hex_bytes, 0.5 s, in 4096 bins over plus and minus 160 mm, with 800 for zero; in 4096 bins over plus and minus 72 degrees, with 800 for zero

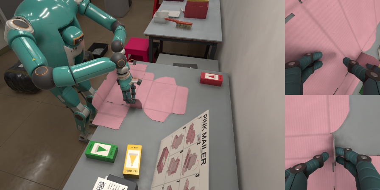R -76 660 637, 19 98 -7, -28 -1 -96, 14, tips 0 -17 145, 12 14 147, -12 14 147. L -96 692 786, 28 83 -48, 39 -56 -73, 45, tips 0 32 146, 12 -31 146, -12 -30 146. Base. Camera 726, -2 70 71, 100 3 0

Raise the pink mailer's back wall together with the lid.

800800800800800800FEE80084F8008007A68038007A3802800800800800800800711800800800800800800800800800800800800
